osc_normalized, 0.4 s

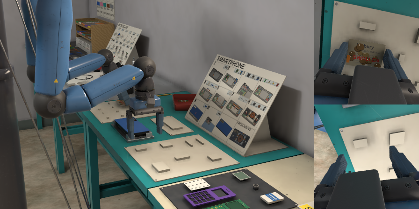R 329 -196 68, 0 0 -100, 100 0 0, 94. L 440 318 25, 39 -1 -92, -1 -100 0, 78. Base. Camera -170 -1396 585, 39 87 -31, 91 -41 0

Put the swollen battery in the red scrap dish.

[0.000, 0.000, 0.000, 0.000, 0.000, 0.000, -1.00, 0.355, -0.191, 0.230, 0.002, -0.001, -0.157, -0.61, 0.000, 0.000, 0.000]
